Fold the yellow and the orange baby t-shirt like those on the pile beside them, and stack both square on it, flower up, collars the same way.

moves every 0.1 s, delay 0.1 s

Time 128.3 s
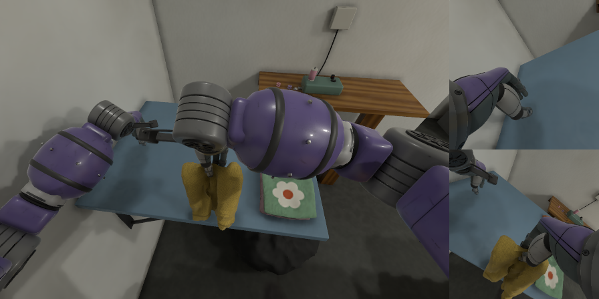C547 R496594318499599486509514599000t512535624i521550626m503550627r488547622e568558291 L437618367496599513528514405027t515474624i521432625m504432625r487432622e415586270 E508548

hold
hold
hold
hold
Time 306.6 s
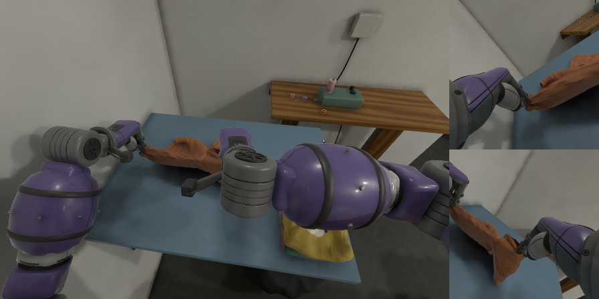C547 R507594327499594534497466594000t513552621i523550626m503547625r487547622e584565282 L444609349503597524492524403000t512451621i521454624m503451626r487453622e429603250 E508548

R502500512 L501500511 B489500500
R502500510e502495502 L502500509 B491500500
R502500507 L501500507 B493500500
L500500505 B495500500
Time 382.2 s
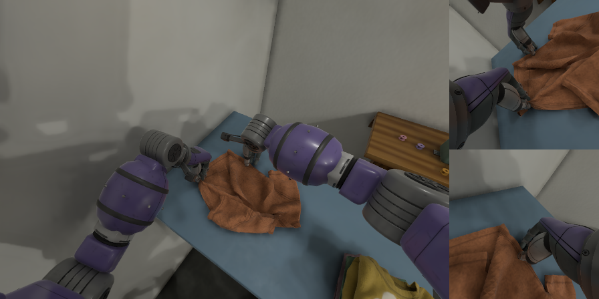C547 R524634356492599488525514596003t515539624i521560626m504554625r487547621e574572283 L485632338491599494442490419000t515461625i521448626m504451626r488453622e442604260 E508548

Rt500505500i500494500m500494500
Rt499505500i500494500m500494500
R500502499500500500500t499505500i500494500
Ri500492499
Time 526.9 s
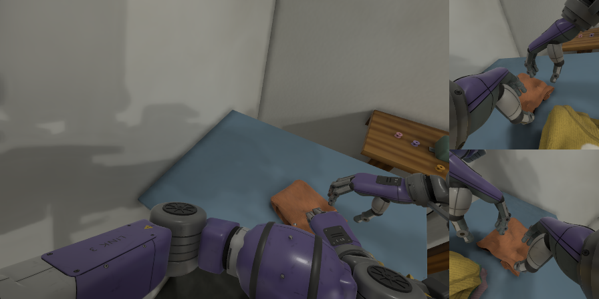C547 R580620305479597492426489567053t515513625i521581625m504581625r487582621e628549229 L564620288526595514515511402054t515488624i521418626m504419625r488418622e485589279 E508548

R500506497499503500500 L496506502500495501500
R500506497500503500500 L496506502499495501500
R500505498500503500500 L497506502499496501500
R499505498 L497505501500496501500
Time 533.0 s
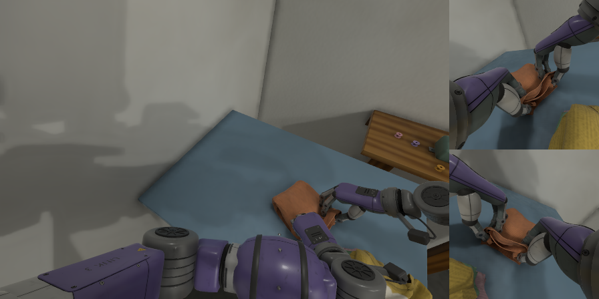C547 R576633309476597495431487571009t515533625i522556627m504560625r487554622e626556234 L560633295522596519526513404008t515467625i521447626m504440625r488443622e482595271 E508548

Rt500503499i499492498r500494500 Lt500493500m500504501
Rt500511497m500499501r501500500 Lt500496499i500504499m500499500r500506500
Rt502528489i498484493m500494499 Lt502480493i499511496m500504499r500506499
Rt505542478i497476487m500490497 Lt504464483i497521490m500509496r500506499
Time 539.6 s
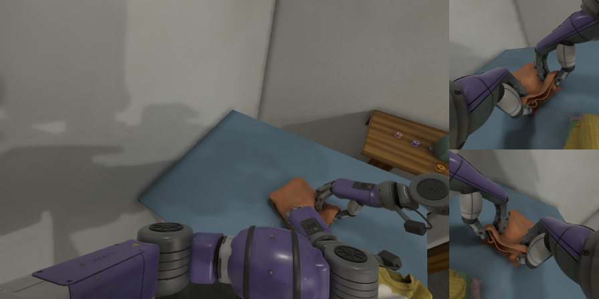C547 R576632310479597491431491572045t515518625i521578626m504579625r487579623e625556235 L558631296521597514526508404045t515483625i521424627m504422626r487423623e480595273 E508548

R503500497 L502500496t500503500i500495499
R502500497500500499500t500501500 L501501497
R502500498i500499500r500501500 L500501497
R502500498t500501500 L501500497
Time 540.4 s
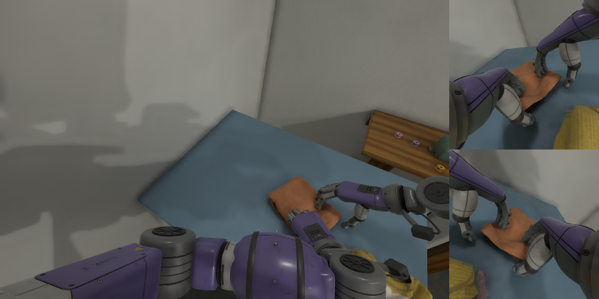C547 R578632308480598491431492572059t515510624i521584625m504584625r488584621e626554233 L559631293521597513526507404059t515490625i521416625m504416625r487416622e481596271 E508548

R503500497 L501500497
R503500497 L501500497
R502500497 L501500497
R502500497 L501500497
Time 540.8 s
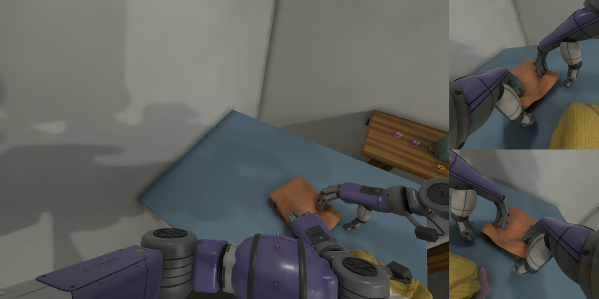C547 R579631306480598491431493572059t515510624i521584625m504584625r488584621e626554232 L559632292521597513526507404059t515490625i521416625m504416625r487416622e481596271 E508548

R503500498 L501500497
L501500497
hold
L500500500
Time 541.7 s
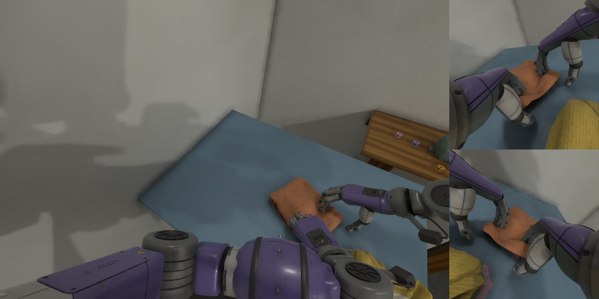C547 R580632306480598492431491572059t515510624i521584625m504584625r488584621e627554231 L560632291521597514526509404059t515490625i521416625m504416625r487416622e482596270 E508548

R500503500503500504500 L500503500505500501500
R500503499503500504500 L500503501505500501500
R500503499504500503500 L500503501504500501500
R500503499504500503500e500500498 L500502500504500501500
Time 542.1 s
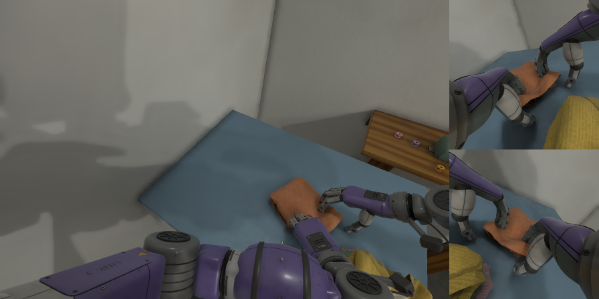C547 R579633306474597497431484571059t515510624i521584625m504584625r488584621e626555230 L559633291520596521526515405059t515490625i521416625m504416625r487416622e482596269 E508548

R500503500m500499500 L500502500504500501500
R501502500501500501500 L499502500502500501500
R500502500
hold
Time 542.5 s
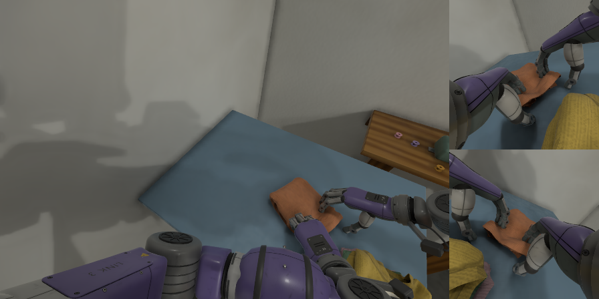C547 R580633306473596499432481571058t516510624i521584625m504584625r488584621e627555230 L559633292519595524525519405059t516490625i521416625m504416625r487416622e483596269 E508548

Rt499500500 L500501501
Rt499503500i500497500m500497500r500497500 Lt499497500i500503500m500503500r500503500
R499502501502500502500t499505500i500494500m500495500r500495500 L500502502502500501500t499494500i500505500m500505500r500505500e500503496
R498502501503500503500r500495500 L499502503504500501500i500505500m500505500e500505494
R497503501504500504500t499505500i500495500m500495500r500495500 L499502503505500501500i500505500m500505500r500505500e500505493
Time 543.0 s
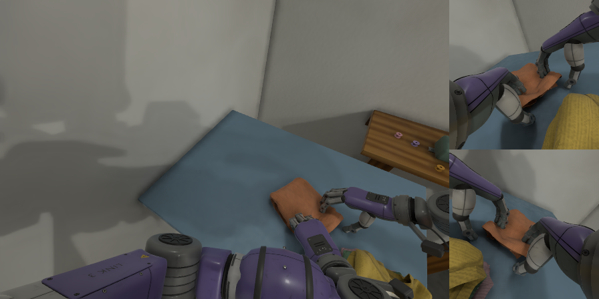C547 R580633306471596501432479570053t516511624i521579625m504580625r488580621e627555230 L559633292518595526525521405052t516487625i521420625m504420626r487420622e483597268 E508548

R497503502504500504500t499505500i500495500m500495500r500495500 L499503504505500502500t499496500i500505500m500505500r500505500
R497504502504500504500t499505500m500495500r500495500 L499503504505500502500t499496500i500505500m500505500r500506500e501503493
R497504503504500504500t499505500i500496500m500495500r500495500 L499503504506500502500t499496500i500505500m500505500r500506500e500504492
R497504502504499504500t499504500i500496500m500495500r500495500 L499504503506500501500t499496500i500505500m500505500r500506500e500504492
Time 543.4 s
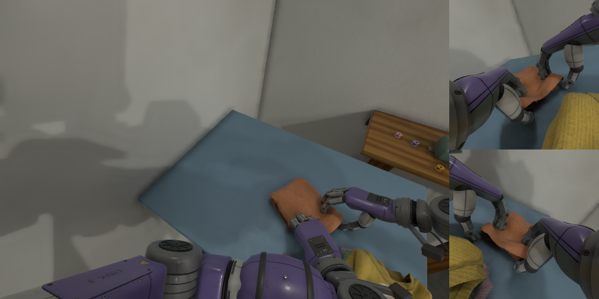C547 R579633307467594506433472569043t516515624i521574625m504574625r488574621e626557229 L559633293517593532524528407043t516484625i521426625m504426626r487426622e483598266 E508548

R497505502504499504500t499504500i500496500m500495500r500495500 L499504504505499502500t499495500i500505500m500506500r500506500e500503493
R497505502504500504500t499504500i500496500m500495500r500495500 L499504505505499502500t499496500i500505500m500506500r500506500e501503493
R497505502504500504500t499504500i500496500m500495500r500495500 L499504505505500502500t499496500i500505500m500506500r500506500e500504493
R497505502503500504500i500496500m500495500r500495500 L499504504505500501500t499496500i500505500m500506500r500506500e499504493
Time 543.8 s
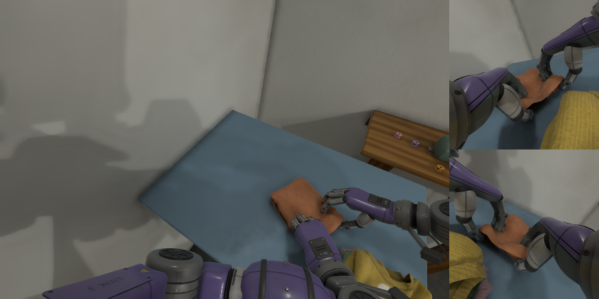C547 R578633308462592510435466567032t517521624i521569625m504568625r488568621e625559228 L559633294515591538524534409031t516478624i521432625m504433626r487434622e483599263 E508548

R496505502502500503500t498503501i500496500m500495500r500495500e495512497 L499504504504500501500t499496500i500505500m500506500r500506500e499503494
R496504503502500503500i500496500m500495500r500495500e495513497 L499504504503500501500t499496500i500505500m500506499r500506500
R497505502t499502501i500496500m500495500r500495500e495512497 L499504504503500501500t499497500i500505500m500506499r500506500
R498505502t499503500i500496500m500495499r500495500 L499503504t499497500i500505500m500506500r500506499
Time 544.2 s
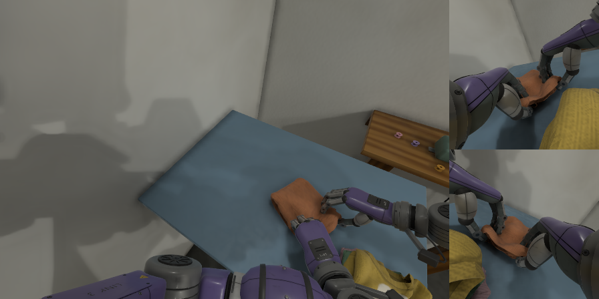C547 R577633309459591513436462567022t516527624i521564625m504563626r488561622e624562226 L559633295514590542524538411018t516472624i521439625m504440625r487441622e483600261 E508548

R497505502501500501500t499503500i500496500m500494499r500495500 L499503504t499497500i500505500m500505500r500506499
R496504502t499503500i500496500r500495500 L499503505t499497501i500505500m500505500r500506500
R497504502i500495500m500495500r500495500 L499503504t499497501i500506500m500506500r500505500
R497504502t499502501i500495500m500495500r500495500 L499503504t499496501i500506500m500506500r500505500
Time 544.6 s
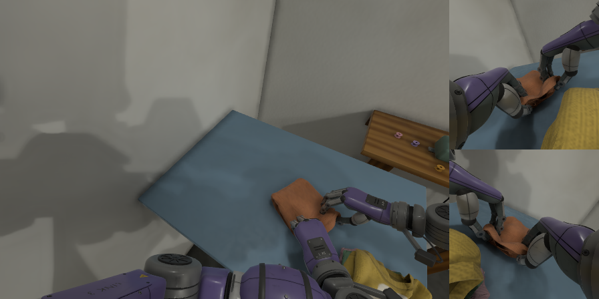C547 R576634309459590513436461566013t516531624i521559625m504558625r488555622e624564227 L559634296514589543524539411009t516469625i521444626m504445626r487448622e483600262 E508548

R498504502t499503501i500495500m500495500r500495500 L499503504t499494500i500506500m500506500r500505500
Ri500494500m500495500r500495500 L500504503t499492499i500507499m500501499
Rt499505500i500494500m500494500r500495500 L500504502t499491499m500500499
Rt499507499i500493499m500494499 Lt499488496i500507497m500505498
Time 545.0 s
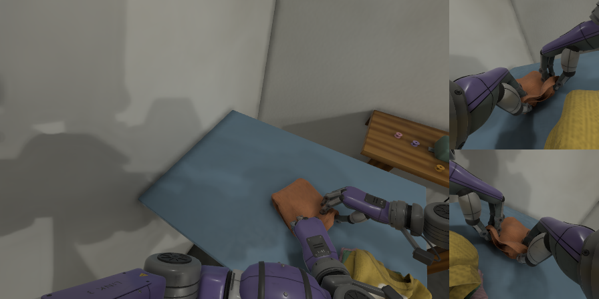C547 R576633310459590514436461566008t516532625i521555627m504555626r487549622e624564227 L559634297514589543524539411004t516467626i521449626m504447625r487452622e483600262 E508548

Rt499502499i500492498m500499499 Lt502471488i498515493m501510496
R499505500t500513497i499491497m500495498 Lt504457477i497524487m501515493
Rt502529489i498482493m501490495 Lt505453473i498526486m501515492
Rt505543478i497474487m501485493
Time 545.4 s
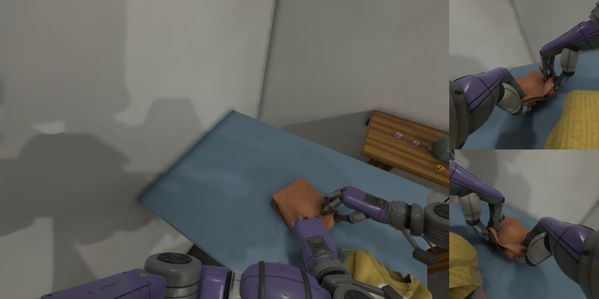C547 R576633310459590514436460566005t516534625i523553626m504554626r487548622e624564227 L559634297514589543524539411001t517465625i520449626m507450625r487453622e483600262 E508548

Rt505545475i496472485m501484492
Ri494472485m500483491 Li497528485
Rt506544475
Ri497471485
R500504499 L500502501
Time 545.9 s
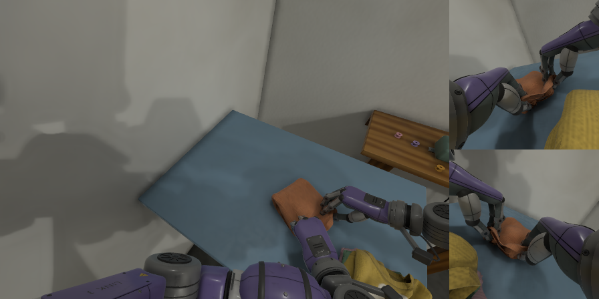C547 R576633310458590514436460566002t516536624i522553626m505554626r487548622e623564227 L559634297514589543524539411001t517465625i521448626m506450625r487453622e483600262 E508548

R500501500i496470484 L500500501
R499498500 L499497502499500500500
R499495501498499499500 L499494502
R499492501m500483491 L499491502499500500500
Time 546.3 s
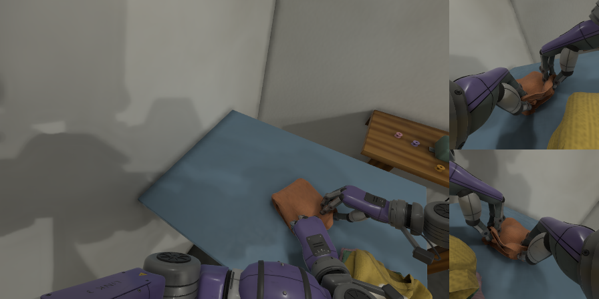C547 R575632310459590513436461566002t516536624i522553627m505554626r487547622e624563227 L558632298514589543524539411001t517465625i521449626m506450625r487453622e482600262 E508548

R499489502499500499500t505541478i496472486m500484492 L499489502
R498489501499500499500t504534484i497476489m500486494 L498488502498500500500
R498488502498500498500t503527489i497480492m502489495 L498487502497500499500
R498488503498500498500t502524491i498482493m503491496 L498488502497500499500
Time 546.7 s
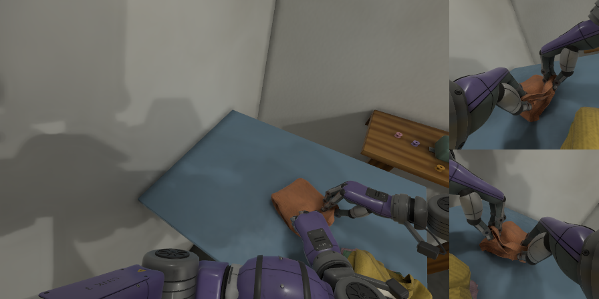C547 R575628310460591511435464567001t515535625i521553626m502551626r487547622e625560227 L558627298514590540524536410001t517465625i521449626m506450625r487453622e482599264 E508548

R498488503498500498500m503491496 L498488503497500499500
R498489502498500498500 L499489502
R498490503498500498500 L499490502498499500500
R498491502 L499492502498499500500
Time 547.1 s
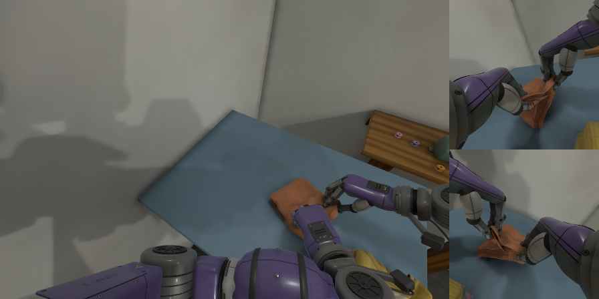C547 R574623312463593509434467568002t516534625i522552626m504551627r487547622e626557228 L557623299515592537524533409001t517465625i521449626m506450625r487453622e481599265 E508548

R499493502498500499500 L499493502498500499500
R499495501 L499495501
hold
hold
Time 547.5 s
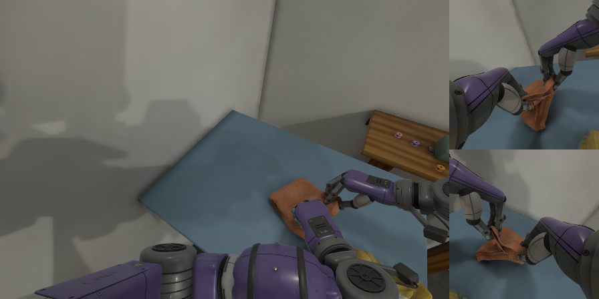C547 R574621312464593507434469568002t516534625i522552626m504551627r487547622e626555229 L557620300516592535525531408000t517465625i521449626m506450625r487453622e481599266 E508548

hold
R500501500 L500503501499500500500
R500503500 L499505501497500500500e499499503
R500505500 L498507502496500501500
R500506499 L498508503496500501500
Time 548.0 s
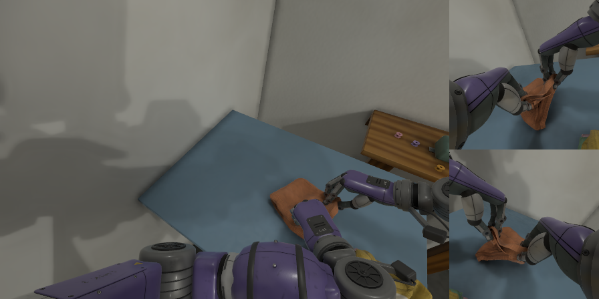C547 R574622312464593507434469568002t516534625i522552626m504551627r487547622e626556229 L556622300515593533524528407000t517465625i521449626m506450625r487453622e481598266 E508548

R501506499 L497509503496499500500
R501507499 L497510503495499500500e497499505
R500507499 L497510503495500500500e497497509
R500507499 L497510504495500500500e496497509
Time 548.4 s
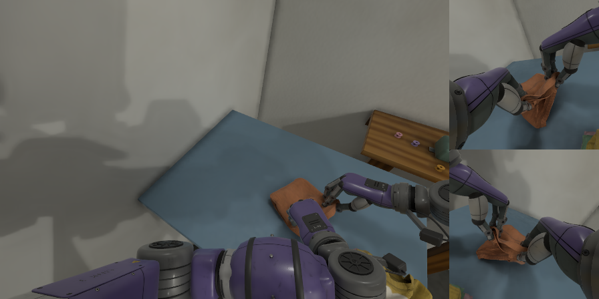C547 R574624311464593507434469568002t516534625i522552626m504551627r487547622e626557229 L555626301515595527525522406000t517465625i521449626m506450625r487453622e480598268 E508548

R501506500 L497509504496500500500e497497507
R500506499 L498509503496500500500e498497507
R500505499 L498507502496500500500e498497507
R500504500 L498506502497500500500e499497506
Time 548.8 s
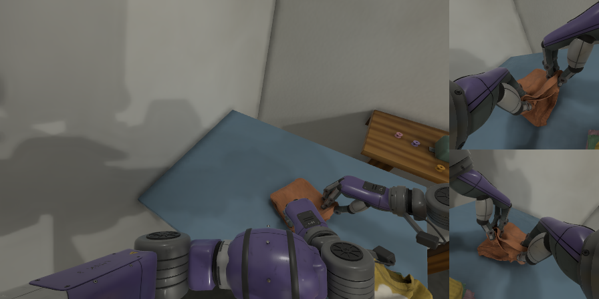C547 R574627311464593507434469568002t516534625i522552626m504551627r487547622e625559229 L554630302515597521525517405000t517465625i521449626m506450625r487453622e478597271 E508548

R500502500
hold
hold
hold
L500500499t504460478i497523488m499511494r500497500
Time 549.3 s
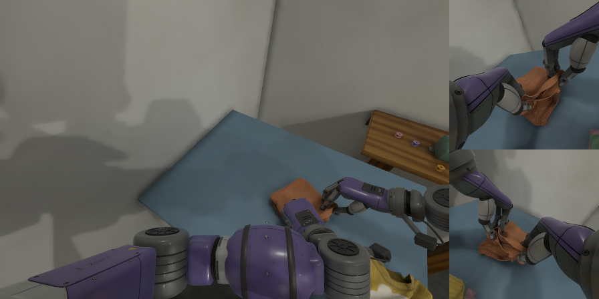C547 R574627311464593507434469568002t516534625i522552626m504551627r487547622e625559229 L554630302515597520525516405000t517465625i522449626m506450625r487453622e478596272 E508548

L501500498t500483493i499502498m498494500r499488501e502496504
L501500497499500500500t498513499i500477500m499476501r499471502e503495507
L501500497t498526500i500471500m498471502r500470501e502495507
L501501496t498532500i499474498m497477499r501480499
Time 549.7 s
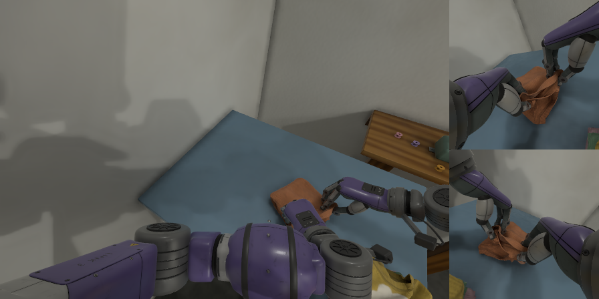C547 R574627311464593507434469568002t516534625i522552626m504551627r487547622e625559229 L554631301515597519525515404027t516473624i521431626m506430626r486428624e478595274 E508548

L501500497t499519500i499484499m498486499r501490498
L501500497499500500500t500505500i500494500r501494498
L501500497
L501500497
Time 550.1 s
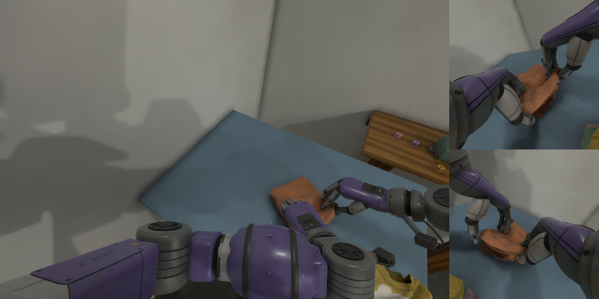C547 R574627311464593507434469568002t516534625i522552626m504551627r487547622e625559229 L555631300515597518525514404059t515491624i521416626m504417625r488417621e479595273 E508548

L501500496r500499500
L501500496
L501500497499500500500
L501500497
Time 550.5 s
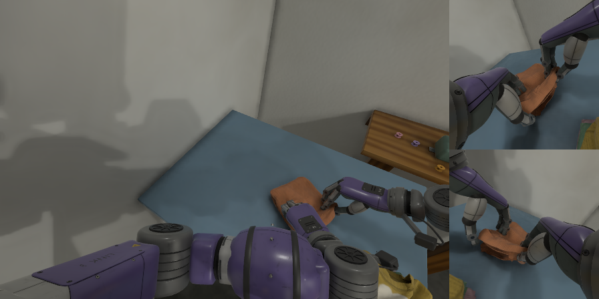C547 R574627311464593507434469568002t516534625i522552626m504551627r487547622e625559229 L555631298515597518525514404059t515490625i521416626m504416625r488416621e479595273 E508548

L501500497
L501500496
L501500496
L501500497499500500500
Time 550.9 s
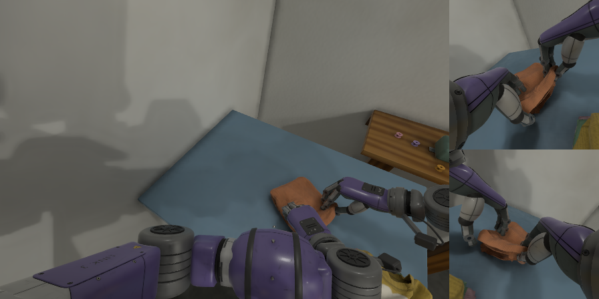C547 R574627311464593507434469568002t516534625i522552626m504551627r487547622e625559229 L555630297515597517525513404059t515490625i521416626m504416625r488416621e480595272 E508548

L501500497
L501500497
L501500497
L500500498
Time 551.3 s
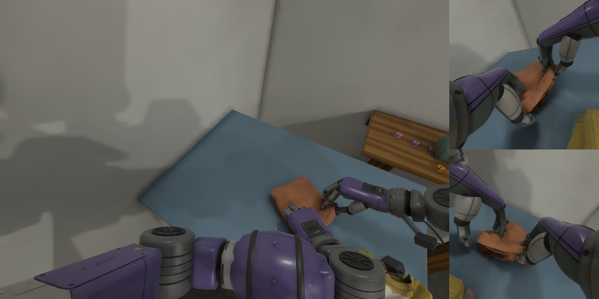C547 R574627311464593507434469568002t516534625i522552626m504551627r487547622e625559229 L556630296515597517525512404059t515490625i521416626m504416625r488416621e480596271 E508548

hold
hold
hold
L500501500501500500500
L500502500502500500500
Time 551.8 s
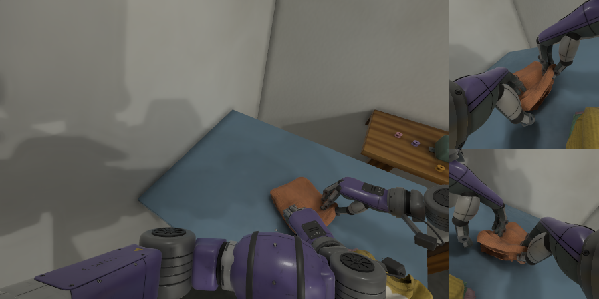C547 R574627311464593507434469568002t516534625i522552626m504551627r487547622e625559229 L556631295515597517525513404059t515490625i521416626m504416625r488416621e480596271 E508548

L500504500503500501500
L500504500504500501500
L501504499504500501500
L501504499504500501500
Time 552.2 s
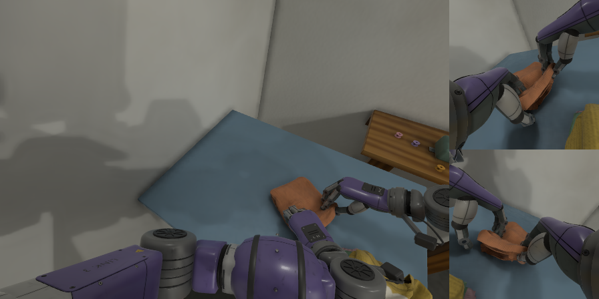C547 R574627311464593507434469568002t516534625i522552626m504551627r487547622e625559229 L556632295514597522525518405059t515490625i521416626m504416625r488416621e481596270 E508548

L500503499504500501500
L500503500
L500502500501500500500
hold
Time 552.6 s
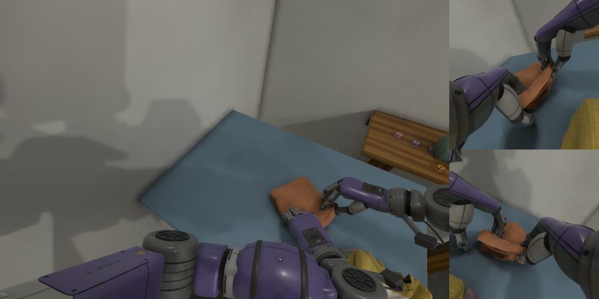C547 R574627311464593507434469568002t516534625i522552626m504551627r487547622e625559229 L556633295513596526525522406058t515490625i521416626m504416625r488416621e481596270 E508548

hold
L500502501502500501500t500499500m500502500r500502500
L499502502504500501500t500495500i500504500m500505500r500505500
L499502503505500502500t500495500m500505500e501503495
L499503504506499502500m500505500r500505500
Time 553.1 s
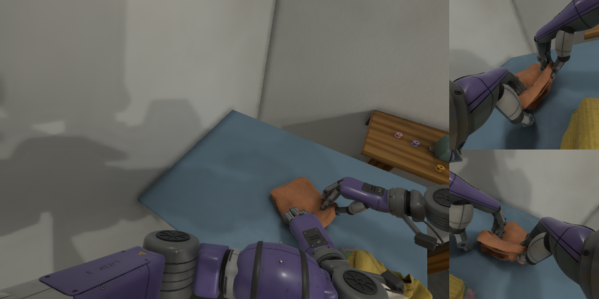C547 R574627311464593507434469568002t516534625i522552626m504551627r487547622e625559229 L556633296513595529525525406055t515489625i521418626m504419625r488419621e482596269 E508548

L499503504506499502500t500496500i500505500m500505500r500505500e501504492
L498504504507500502500t500496500i500506500m500505500r500505500e500504492
L498504504507500502500t500496500m500505500r500505500e499504492
L498504504506500502500t500496500i500507500m500505500r500505500e500504493
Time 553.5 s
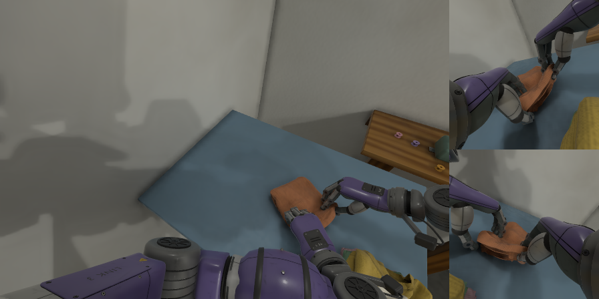C547 R574627311464593507434469568002t516534625i522552626m504551627r487547622e625559229 L556633297510593536524533409044t515484624i521424626m504425625r488425621e482598267 E508548

L499505504506500502500t500496500i500507500m500505500r500505500e500504493
L499504504506500502500t499496500i500507499m500505500r500505500e500503493
L498504504505500502500t499497501i500507500m500505500r500504500e500503493
L498504504505499501500t499497501i500506500m500505500r500504500e500503493
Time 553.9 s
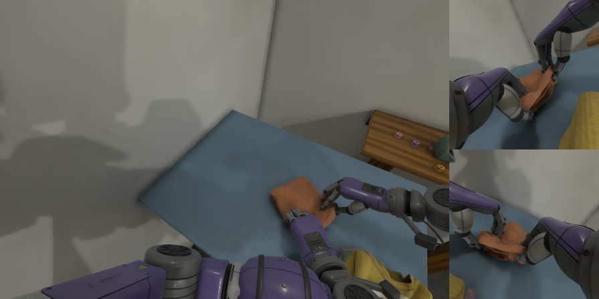C547 R574627311464593507434469568002t516534625i522552626m504551627r487547622e625559229 L556633298508590543523540411031t516478624i521432625m504431625r488431621e482599264 E508548

L498504504504499501500t499497500i500505500m500506500r500504500e500503494
L499504504503500501500t499496500i500507500m500506500r500504500e499503493
L499504504502500501500t499496500i500506500m500506500r500504500e499503493
L499504503i500506500m500506500r500504500e499503494
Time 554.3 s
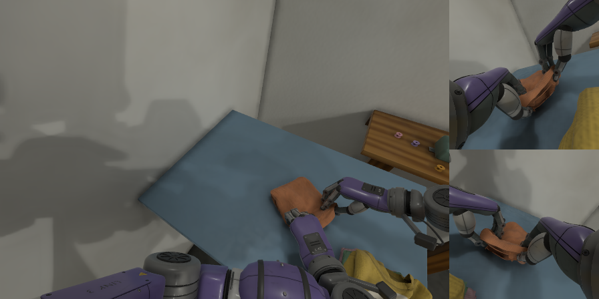C547 R574627311464593507434469568002t516534625i522552626m504551627r487547622e625559229 L555633300507588547523544413018t515472624i521439626m504438626r488436621e482600261 E508548

L498503503t500497500i500507499m500506499r500504500e499502497
L498503504t500497500i500507499m500506499r500504500
L499503504t499496500i500507499m500507499r500504500
L499503504t499496500i500506499r500504500
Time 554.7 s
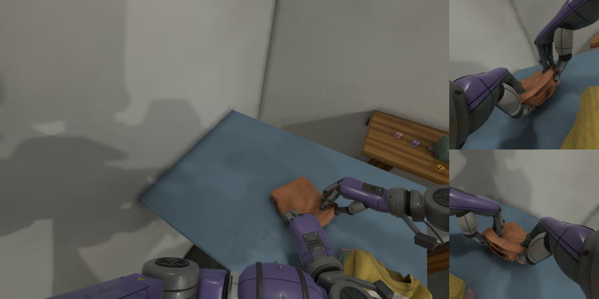C547 R574627311464593507434469568002t516534625i522552626m504551627r487547622e625559229 L555634301507588548523545414009t516469624i521446626m504443626r488441621e482601260 E508548

Lt499498500i500506499m500506499r500505500
Lt499500500i499506498m500507499r500505500
Lr500505500
Lt500490498i499506498m501504498r500507500
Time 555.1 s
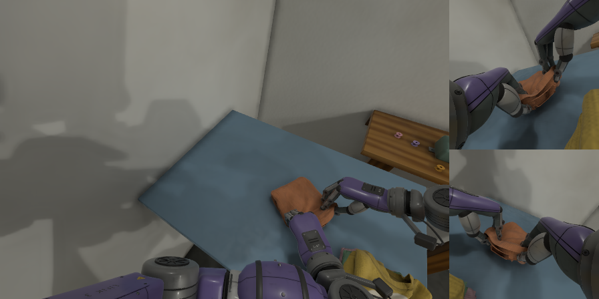C547 R574627311464593507434469568002t516534625i522552626m504551627r487547622e625559229 L555633301507587548523545414006t515469625i521449626m503447627r488447622e482601261 E508548

Lt502473490i498515494m501508495
Lt505459480i497524488m502512492
Lt506456475i498528485m502515491
Lt507457476
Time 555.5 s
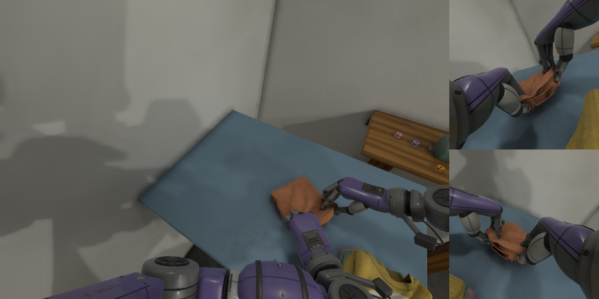C547 R574627311464593507434469568002t516534625i522552626m504551627r487547622e625559229 L555634301507587548523545414003t515466624i519449626m505448625r488452622e482601261 E508548

hold
Lt506457476i497529484m503514493
Li496529484
R500499501 L499502500
R500497501 L499499500t506456476m503514493
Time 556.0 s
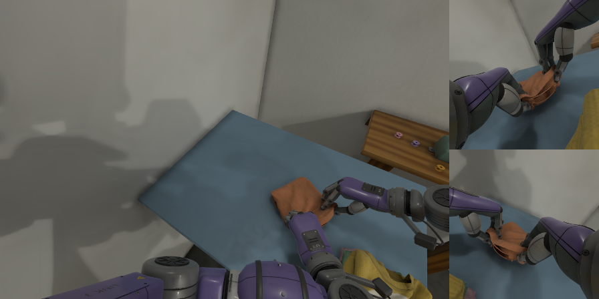C547 R574627311464593507434469568002t516534625i522552626m504551627r487547622e625559229 L555633301507587548523546414001t516465624i522449626m502449625r488453622e482601261 E508548

R500495501501500501500 L499495500498500500500
R499493501 L499491501
R498492501501500501500 L499488501498500500500t504459478i496528485
R498490502 L498486501498500500500t503466484i496524489m500512494
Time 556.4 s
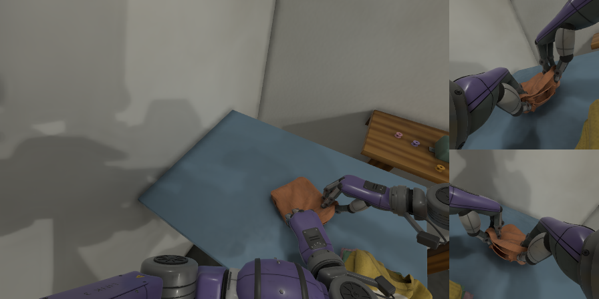C547 R573624312463593508434468568002t516534625i522552626m504551627r487547622e626558229 L555630301507588546523544413001t517465624i522448626m505449626r488453622e481600261 E508548

R498490503 L498485501498500499500t502473489i497519491m499510495
R498490503 L498484501497500499500t501477492i498517493m499509496
R498490503501500501500 L498484502496500499500
R498490503 L498484503496500499500
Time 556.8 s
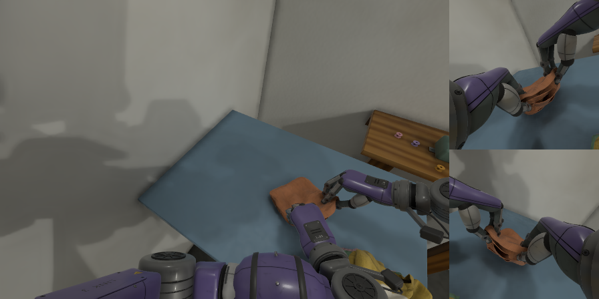C547 R573620313463592509434467568002t516534625i522552626m504551627r487547622e626557229 L554624302508590542524539411002t515467625i517449626m504450626r488453622e481600263 E508548

R498491504 L497486503497500499500e499497508
R498491504 L497487503497500499500t503475491
R498493503 L497489503
R498494503 L498490503498500500500e500496508
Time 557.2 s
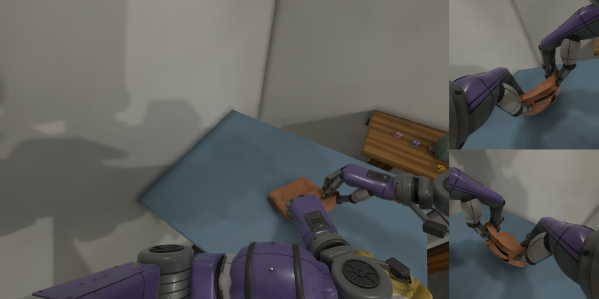C547 R572617314462592509435466568002t516534625i522552626m504551627r487547622e626555229 L553618303510592539524535410002t514467625i517449625m505450626r488453622e480599266 E508548

R498496502 L498494502e500496508
Le500498505
hold
hold
